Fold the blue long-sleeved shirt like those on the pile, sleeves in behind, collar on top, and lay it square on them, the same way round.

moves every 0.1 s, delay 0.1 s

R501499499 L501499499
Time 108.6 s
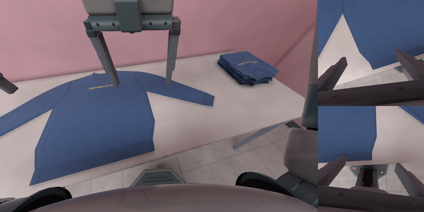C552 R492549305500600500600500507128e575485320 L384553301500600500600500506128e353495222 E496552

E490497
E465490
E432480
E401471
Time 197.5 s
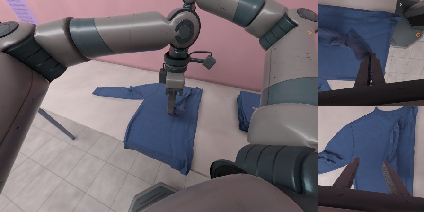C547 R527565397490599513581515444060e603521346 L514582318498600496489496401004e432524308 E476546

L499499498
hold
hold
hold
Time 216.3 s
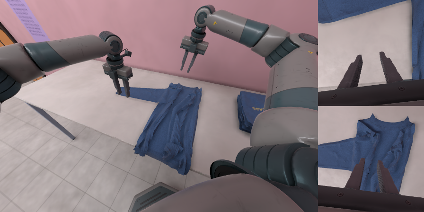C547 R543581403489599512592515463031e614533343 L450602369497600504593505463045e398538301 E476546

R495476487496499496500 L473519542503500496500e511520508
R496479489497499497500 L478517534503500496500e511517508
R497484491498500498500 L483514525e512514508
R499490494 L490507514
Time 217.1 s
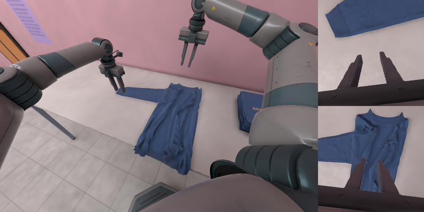C547 R542572399494600507592508463031e610529344 L439610386503600507593500463045e402544303 E476546

B501502496
B506507484
B512513467
B518520452
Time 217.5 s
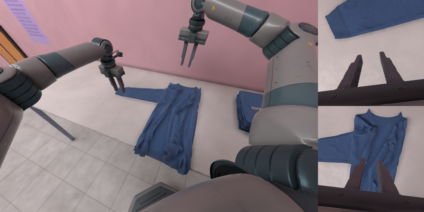C546 R541572399494600507592508463031e610529343 L439609386502600508593501463045e401544306 E476546

B522525441
B525527434
R499498498 B526527432
B524526435
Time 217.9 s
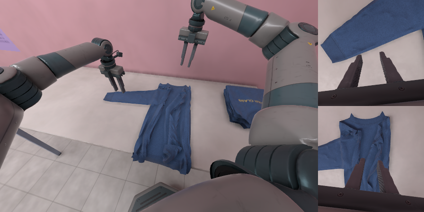C547 R541572399494600507592508463031e612529342 L439610386503600507593500463045e402544307 E476546

B521523443
L500499498 B516517456
B510511473
L500499498
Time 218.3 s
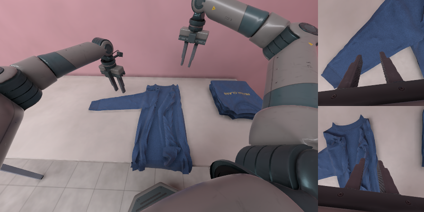C547 R542572399494600507592508463031e611529344 L440610386502600507593500463045e402544303 E476546

hold
hold
hold
hold
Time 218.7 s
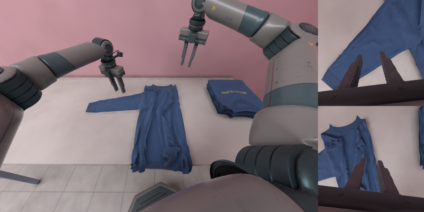C547 R542572399494600507592508463031e610529344 L439610386502600508593501463045e402544303 E476546

L492502497500504500520
L484503495500508500500
L474506493499514501500
L467508492499517501500
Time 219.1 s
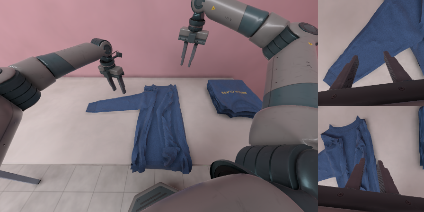C547 R541572399494600507592508463031e610529344 L436611385503600507591501458065e399545302 E476546

L462509491499520501500
L461510491499521501500
L460510491499521501500
L461510491499521501500e485506491
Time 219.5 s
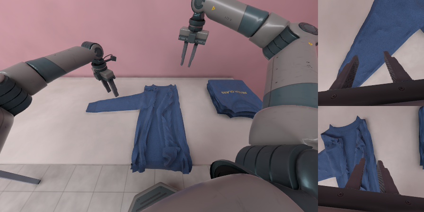C547 R541572399494600507592508463031e610529344 L424614383503600505578501438065e392549298 E476546

L460510491499521502500
L461510491499521502500
L461510491499521502500
L461510491499520501500
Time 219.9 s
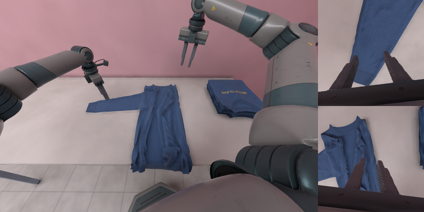C547 R542572399494600507592508463031e610529344 L411618380502600503560501420065e386550295 E476546

L460510491499520501500
L460510490499521501500
L460510491499521502500
L462510491499520502500
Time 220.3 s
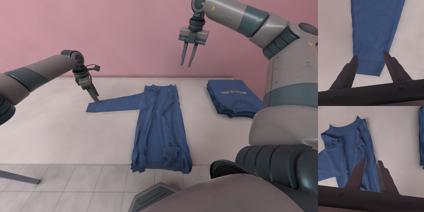C547 R542572399494600507592508463031e610529344 L397622377502600501539500408065e382553292 E476546

L468508492499517501500e496504498
L475506494499513501500e498502499
L486503496
hold
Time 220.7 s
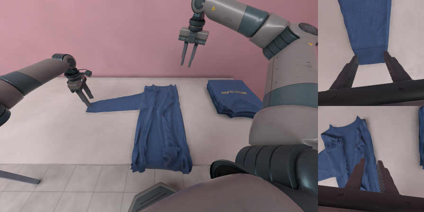C547 R542573399494600507592508463031e611529344 L387625376501600500520500402065e380554290 E476546

hold
hold
hold
hold
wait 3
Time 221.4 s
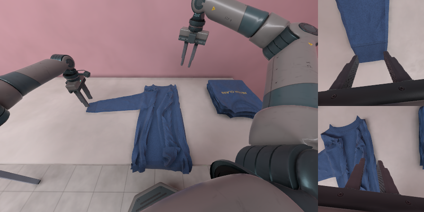C547 R542573399494600507592508463031e611529344 L386625375500600500519500402065e380554290 E476546

L501502498
L501506497
L500511497
L500514496
L500516497
